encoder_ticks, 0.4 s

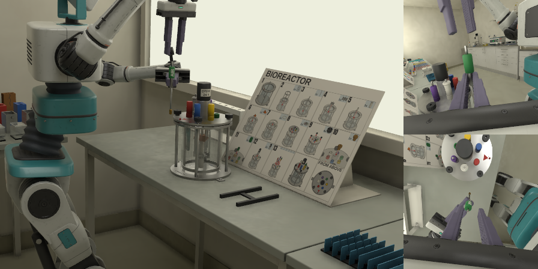R joints 143 15 -115 83 -35 88 135, 407 -34 399, -2 10 -99, -98 -22 0, 35. L joints 55 37 -56 90 146 -68 -79, 411 -15 287, -34 -94 -3, -94 34 0, 11. Torso joints 349. Base. Camera -236 -1949 607, 36 90 -24, 93 -36 4
3674,2221,744,2993,1647,3048,3579,35,2674,2469,1408,3073,3712,1271,1155,11,349,0,0,2048

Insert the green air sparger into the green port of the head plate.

3666,2196,744,2979,1648,3032,3600,35,2675,2470,1407,3073,3712,1272,1154,0,349,0,0,2048
